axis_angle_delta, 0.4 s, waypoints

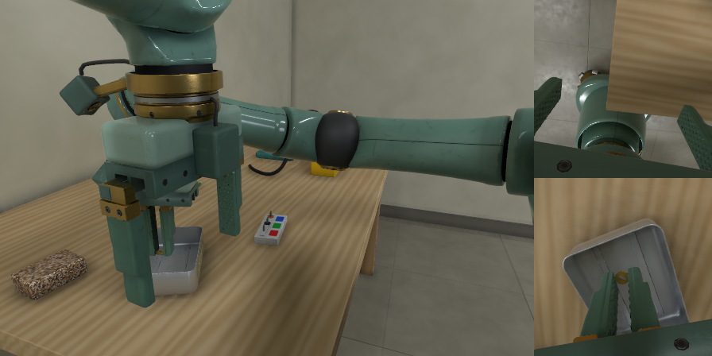R 640 -71 63, 1 1 -100, 91 41 1, 12. L 473 53 167, 0 0 -100, 0 -100 0, 110. Camera 283 267 332, 44 -83 -33, -88 -47 -1

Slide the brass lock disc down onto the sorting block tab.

right position: -3.6 -11.7 -0.1; rotation: 0.00 0.02 -1.00 27.0; gripper: 0.6
left position: 0.0 0.0 0.0; rotation: 0.99 0.04 -0.10 0.1
